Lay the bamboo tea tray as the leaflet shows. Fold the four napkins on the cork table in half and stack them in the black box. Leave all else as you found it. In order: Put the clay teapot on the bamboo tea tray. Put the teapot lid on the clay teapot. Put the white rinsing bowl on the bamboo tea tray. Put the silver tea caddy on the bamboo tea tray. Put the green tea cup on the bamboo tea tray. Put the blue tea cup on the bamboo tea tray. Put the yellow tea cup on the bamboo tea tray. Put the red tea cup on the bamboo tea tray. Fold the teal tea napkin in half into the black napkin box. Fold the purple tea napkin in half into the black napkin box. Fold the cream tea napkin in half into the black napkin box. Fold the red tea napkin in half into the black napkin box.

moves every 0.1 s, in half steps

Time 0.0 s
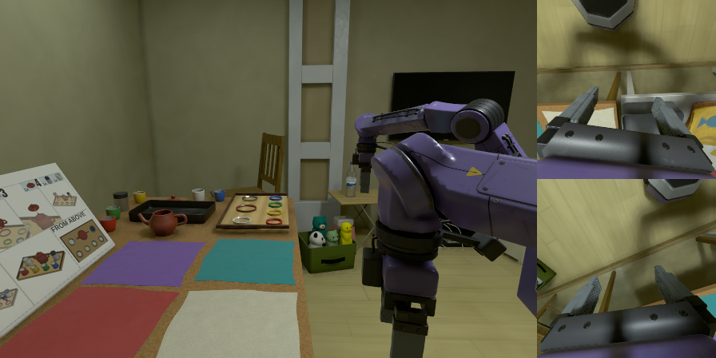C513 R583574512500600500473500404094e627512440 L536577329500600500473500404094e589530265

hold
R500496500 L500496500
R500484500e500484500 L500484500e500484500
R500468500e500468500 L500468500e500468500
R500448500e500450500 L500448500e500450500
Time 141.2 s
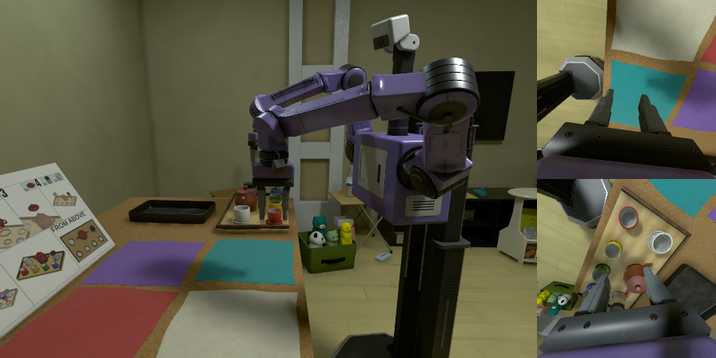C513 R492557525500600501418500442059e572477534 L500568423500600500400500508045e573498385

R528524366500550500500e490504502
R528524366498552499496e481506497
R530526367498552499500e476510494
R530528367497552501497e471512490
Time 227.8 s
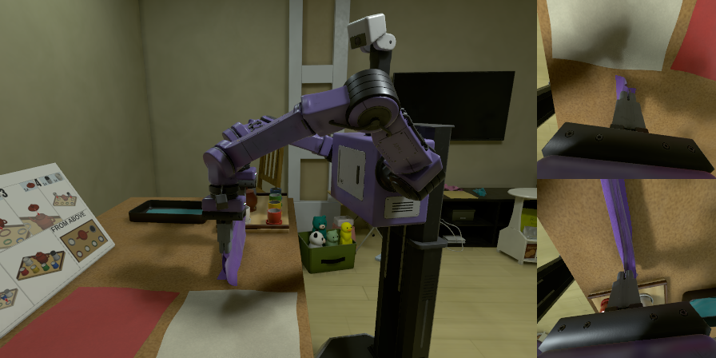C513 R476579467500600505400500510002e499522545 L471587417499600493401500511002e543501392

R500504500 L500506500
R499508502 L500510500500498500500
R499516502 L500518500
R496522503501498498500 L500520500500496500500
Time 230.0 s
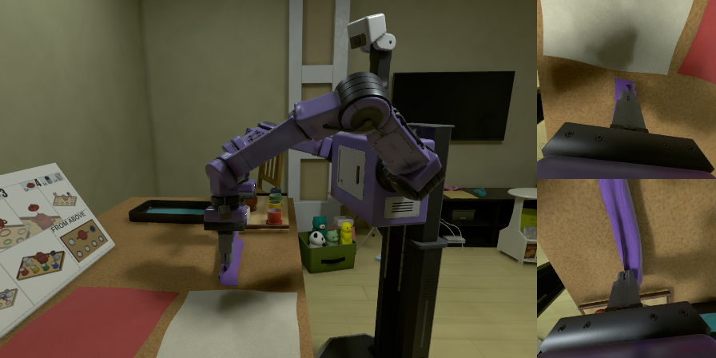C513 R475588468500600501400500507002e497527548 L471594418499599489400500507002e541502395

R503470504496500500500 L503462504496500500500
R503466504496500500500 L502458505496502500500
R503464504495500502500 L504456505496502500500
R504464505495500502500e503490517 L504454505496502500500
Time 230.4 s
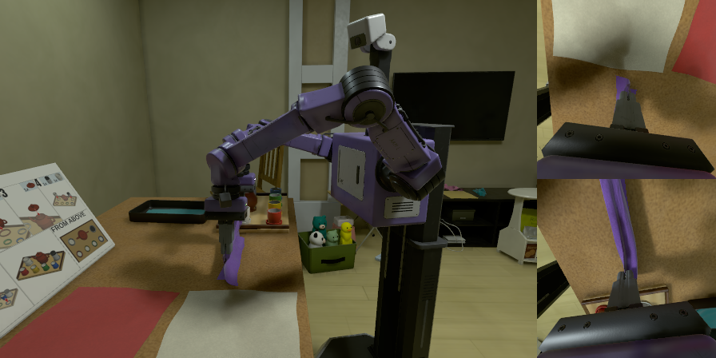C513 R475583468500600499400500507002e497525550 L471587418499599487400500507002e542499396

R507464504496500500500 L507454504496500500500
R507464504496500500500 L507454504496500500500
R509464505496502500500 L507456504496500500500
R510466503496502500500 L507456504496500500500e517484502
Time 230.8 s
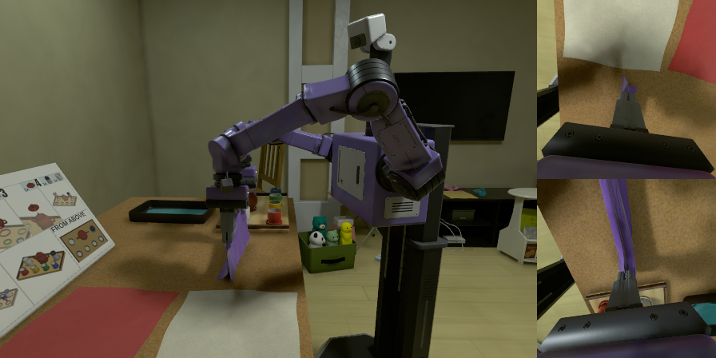C513 R476578469499600496400500507002e498523552 L472580419499599485400500507002e545495397

R517468502494502499500 L513458502496502500500
R525472499494504499500 L517460502496504500500
R532476499496506500500 L522466500496506500500
R537482499496508500500 L522474500496508500500
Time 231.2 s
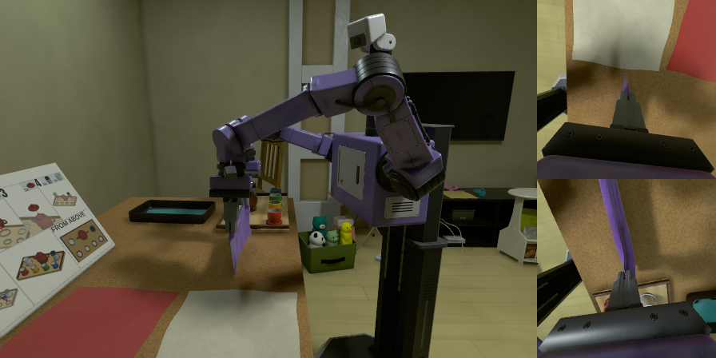C513 R480573469499600493400500509002e499521554 L475575419498598482400500510002e548493397

R538488499497510501500 L521484499497510501500
R537496499500512500500 L518496500500512500500
R532500499504512500500 L511510501504512500500
R526504498507510499500 L508522502507512499500
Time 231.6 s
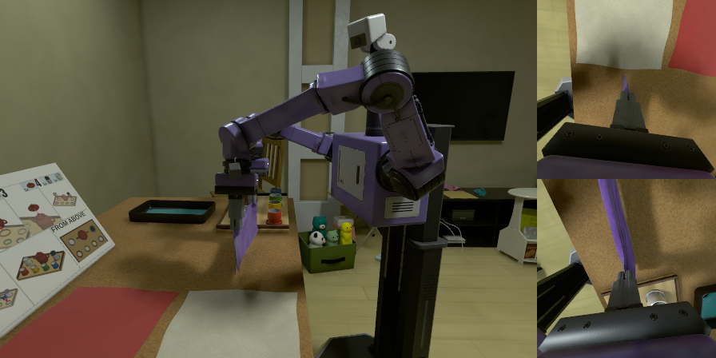C513 R485572469499600493401500515002e500518555 L478574419497598483401500515002e551492396

R526508498510508498500 L513528500508508497500
R528510498510504498500 L520532501508504497500
R532510499 L531528500508500497500
R536510500505498498500e500500491 L536524500
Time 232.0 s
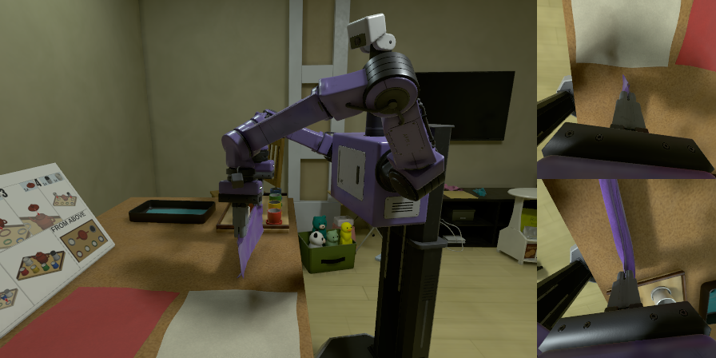C513 R489574468499600498402500518002e501516553 L480579419498599487402500518002e552494392

R537510499 L541518499504498500500
R537510499503496499500 L543514500503496499500
R535510498500496500500 L544512498
R534512499500494500500 L541510499500494500500
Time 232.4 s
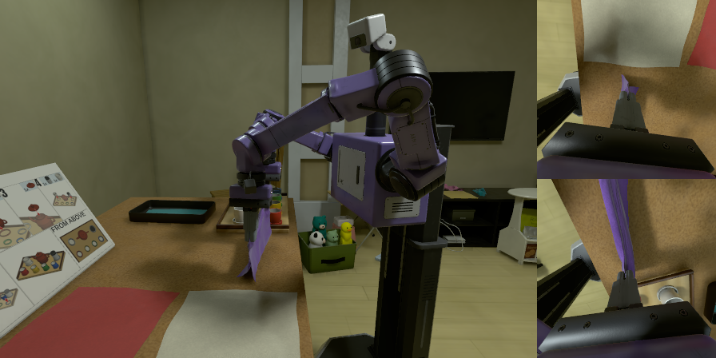C513 R495575468500600499401500516002e501516552 L487581419498599489401500516002e556493389

R522518500498498499500 L526514498497498501500
R511524501497500501500 L509518500496500500500
R490526502497500501500 L493520501497500501500
R474522502500494500500 L484520501498494499500
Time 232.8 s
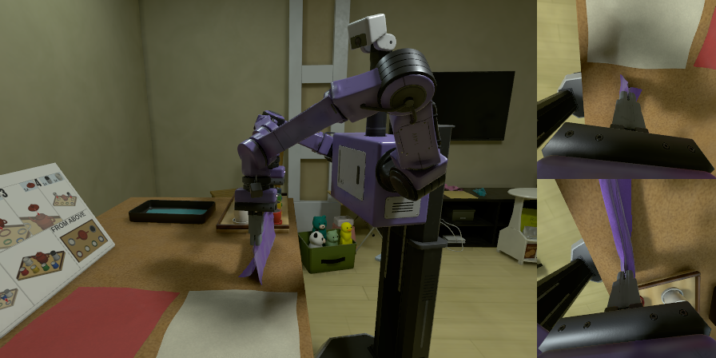C513 R496579468499600498401500515002e500517553 L489583419498599487401500516002e557493389

R465516502500490500500 L482516500500490500500
R462510503500486500500 L485512499500486500500e482508504
R465510502500486500500 L489510499502486501500e486506502
R467508503500484500500 L493508501500484500500e489504503
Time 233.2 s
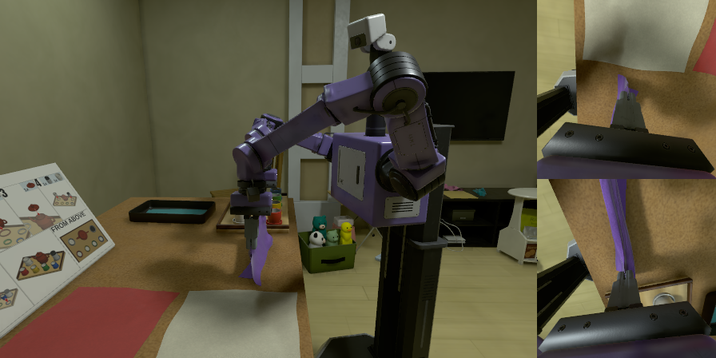C513 R491581468500600498400500509002e499520553 L486586419499599487400500509002e554494390

R470508502500486500500 L496506500500486500500e492500507
R474508502499486502500 L497506501500486500500
R479506501499490502500 L500504500500490500500
R487504500499492502500 L500502500500492500500
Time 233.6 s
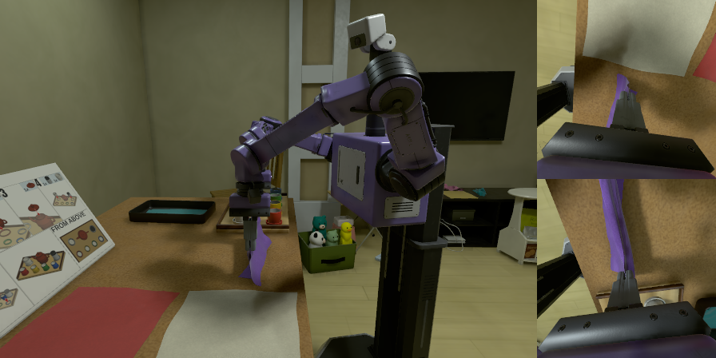C513 R487582469500600498400500502002e498522553 L486586419500599487400500502002e553494391

hold
hold
R497500501500498500500
hold
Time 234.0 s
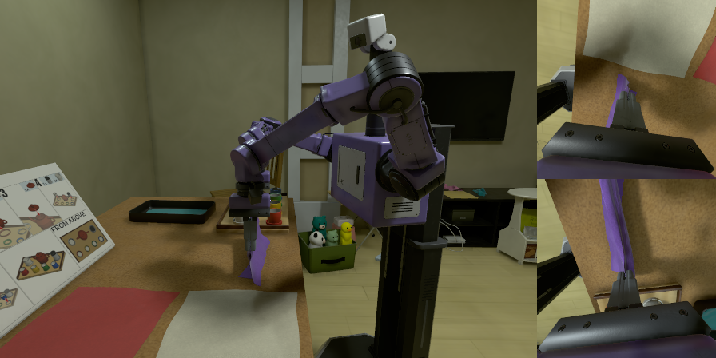C513 R486582469500600498400500500002e498523553 L486586419500599487400500501002e552494392

hold
R500500500
L500500500498498499500
L503500499
R500502500498498499500 L504502500498496499500
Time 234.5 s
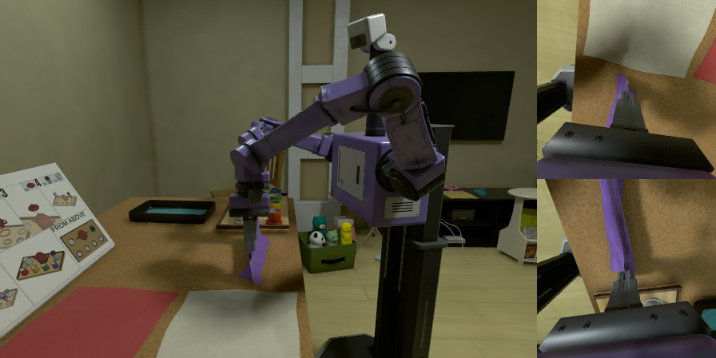C513 R486582469500600498400500500002e498523553 L486586419500599487400500500002e552494392

R500508500498494499500 L512504499497494501500
R504516500496492498500 L518508500497492501500
R513524500e494522508 L523514498496494500500
R523530498496498500500 L528520498496496500500
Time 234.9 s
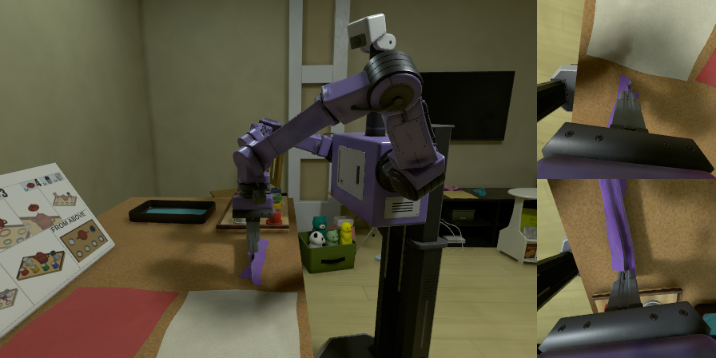C513 R486584469500600496400500497002e498525554 L488588419500599485400500497002e553493393

R530534498496502500500 L528522498496500500500
R532534499496504500500 L526524498496504500500
R537534499496506500500 L523522498496506500500
R536534500496508500500 L523522498496508500500
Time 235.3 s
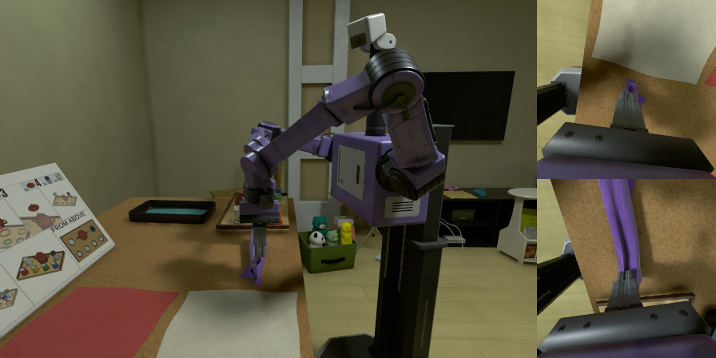C513 R491589468500600494400500498002e497528555 L492591418500599483400500498002e554492393

R537534499496508500500 L523524498496508500500
R538534499496508500500 L523526498496508498500
R538532499 L525528499498508499500
R538532499498506499500 L525530499498508499500
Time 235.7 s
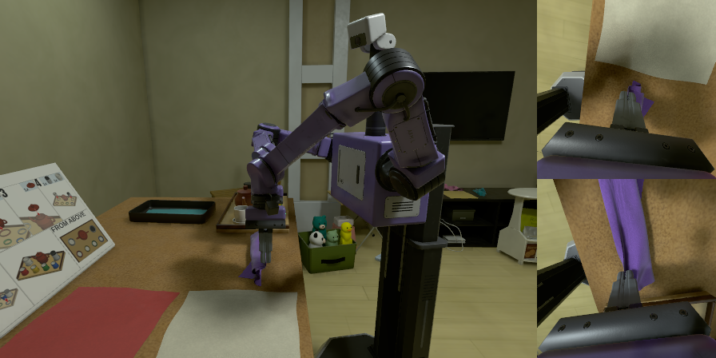C513 R497594468500600492400500503002e497529556 L495595418500598481400500502002e554492393

R537532499498508499500 L527530500
R537532499e496514494 L525528499500506500500e500508491
R535528498500506500500e496514494 L523526498500506500500e501508489
R530526498500506500500 L519522498500506500500e500508491
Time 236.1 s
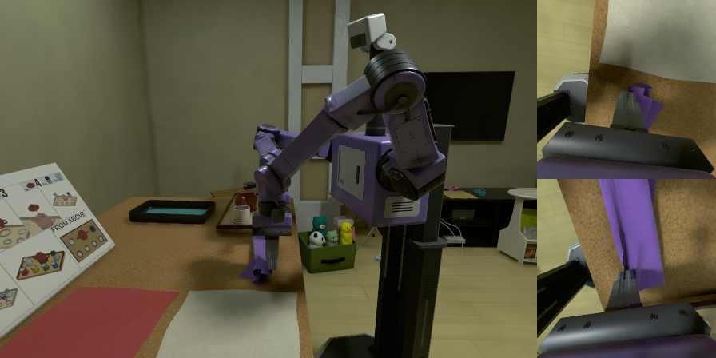C513 R502599468500600491400500506002e496531555 L499599418499598481400500506002e554493392

R523520498 L516518499e500504496
R518514500498504499500 L512512499497504501500e498502499
R511508501 Le500502500
hold
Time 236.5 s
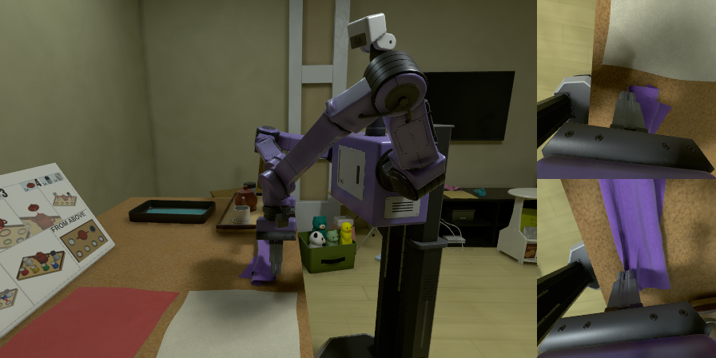C513 R506602468500600491400501508002e496532555 L501602418498598480400500508002e554493391

hold
L500500500
hold
hold
R500500500500500500520 L500500500500500500520
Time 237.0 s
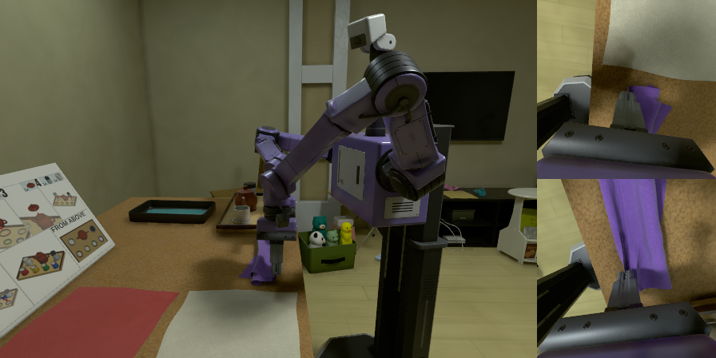C513 R506602468500600490400501509002e496532555 L501602418498598480400500508002e554493391

hold
hold
hold
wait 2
R502492501 L502492501
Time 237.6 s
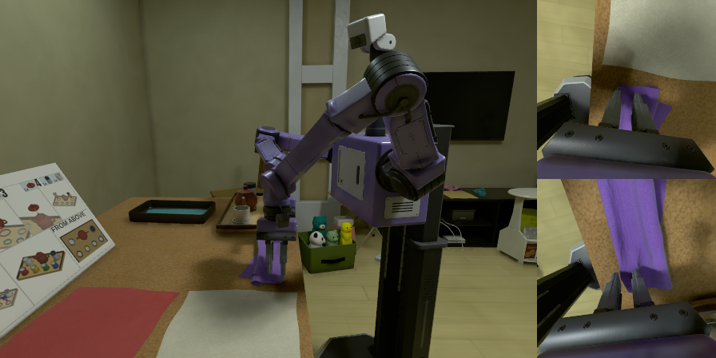C513 R506602468500600490400501509022e496532555 L501602418498598480400500508022e554493391

R502482501 L502482501
R502466501502502501500 L502466501501502498500
R500456500502504501500 L499456502503504499500
R486456502502512501500 L485456503505512498500
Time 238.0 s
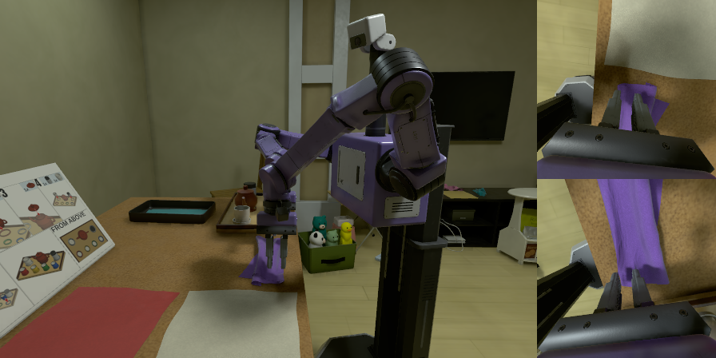C513 R506597468499600491400500510022e496529555 L501597418498598480400500509022e556492391

R468462501502520501496 L472462506507520499496
R452470502502528501500 L458472508508528497500
R442478504503532499495 L450480510509532496495
R440482503503534499500 L445484510511534497500
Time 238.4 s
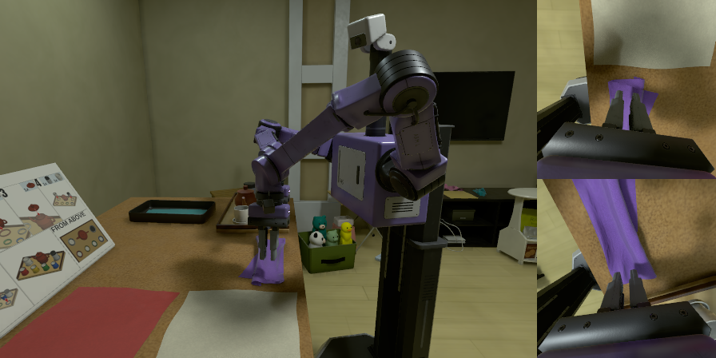C513 R499593468498600492403500523015e497525555 L495593419497599485403501523015e557494388

R439484505503534499497e502492501 L444486512511534497497
R439484505503534499500 L444486512513534497500
R441484506503532499500 L447486511511532497500
R446488504502530501500 L452488509511530497500
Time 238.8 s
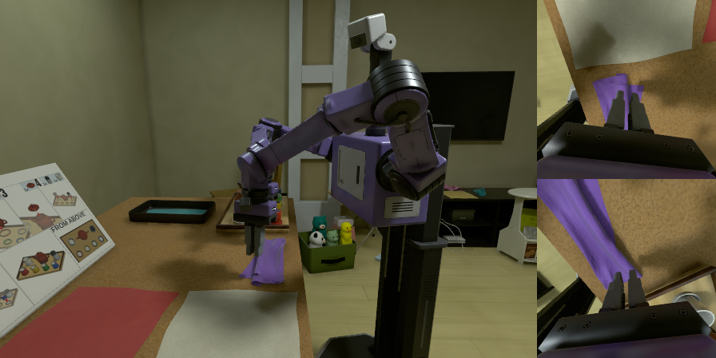C513 R490590469498600494408500540012e498524555 L487591421497600491408501540012e553498386

R453488503502526501500 L458490508508526497500
R465492502502520501500 L468492506507520499500
R475494501502514501503 L478494504504514500503
R486496502 L487496503
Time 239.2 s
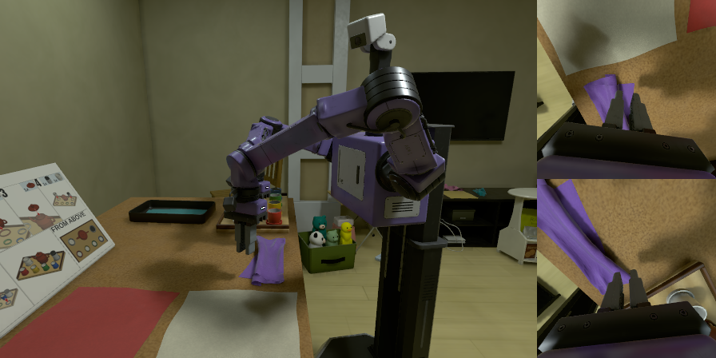C513 R484589469497600495413500550015e498522554 L482589422498600495413500550015e550501386

R493498501500504500495 L492496503502504501494
L497498501
hold
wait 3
L501508503
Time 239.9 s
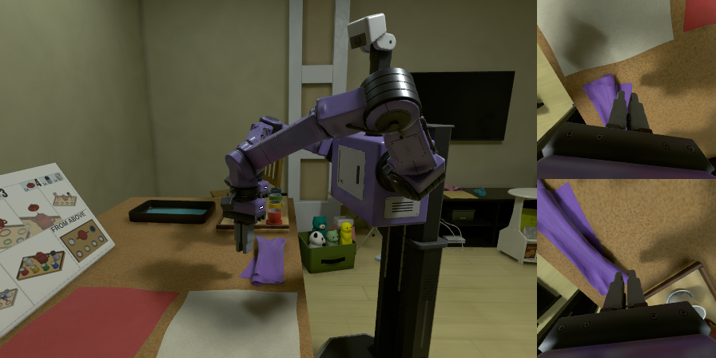C513 R484589469497600495414500551010e498522554 L482589422497600496414500551009e550501386

L500516504500500500503
L500530509500500500503e484514501
L498540513500500500488
L499552515
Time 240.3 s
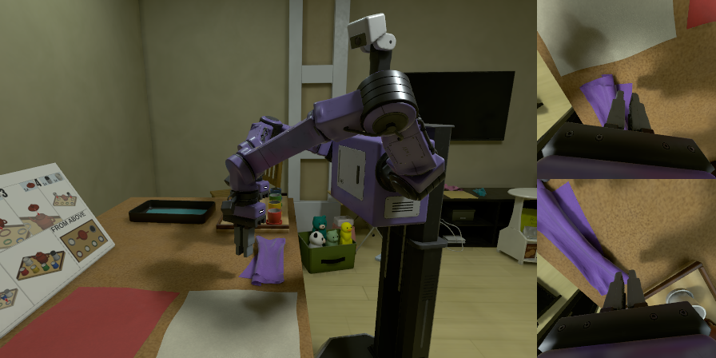C513 R484589469497600495414500551010e498522554 L482593423497600496414500551004e548502386

L498560517
L500560513
L502556510
L503546504
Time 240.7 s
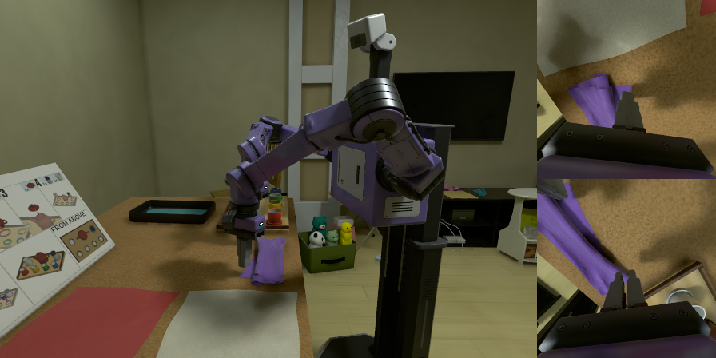C513 R484589469497600495414500551010e498522554 L481601425497600496414500551000e544505387

L504536502
L504526500
L504518502
L502510501
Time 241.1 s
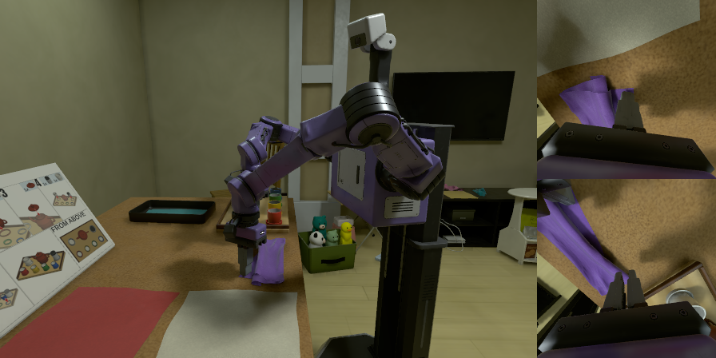C513 R484589469497600495414500551010e498522554 L482606425497600496414500551000e542507388

L500506500
hold
R500500500
hold
L500506500498498499500
hold
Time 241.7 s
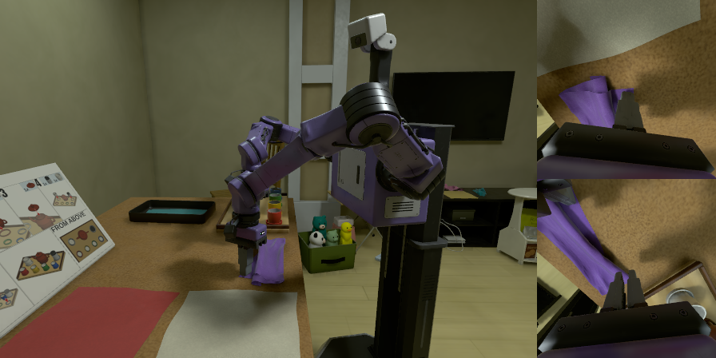C513 R484589469497600495414500551010e498522554 L482606425497600496414500551000e542507388

hold
hold
L494506499
L486506497
L475506496
